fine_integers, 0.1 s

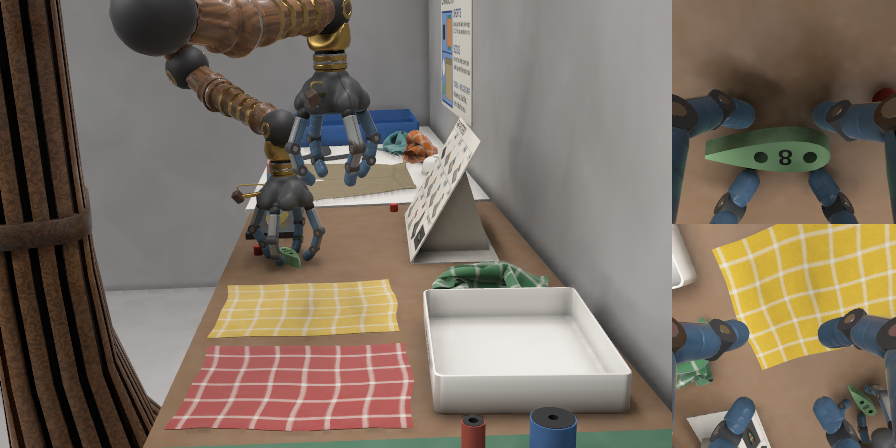R 420 -332 259, 0 0 -100, -17 99 0, 85, tips 0 -52 179, 51 0 179, 0 52 179, -52 0 179. L 403 -5 19, 0 0 -100, -80 61 0, 72, tips 0 46 179, 46 0 179, 0 -46 178, -46 0 179. Base. Camera 3 -1629 522, 29 92 -26, 95 -31 -4
42005,-33172,25895,-2689,31256,-44,8478,0,-5223,17874,5148,-49,17854,19,5215,17879,-5210,27,17857,40345,-524,1895,13950,-28143,-43,7232,0,4592,17876,4604,5,17872,-29,-4600,17848,-4586,5,17863,0,0,0

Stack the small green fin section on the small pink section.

42019,-33173,25890,-2690,31258,-55,8469,0,-5207,17871,5172,-42,17856,29,5228,17875,-5237,80,17875,40309,-552,1882,13944,-28151,-16,7039,0,4347,17876,4350,2,17874,-26,-4348,17845,-4353,9,17868,1,0,0
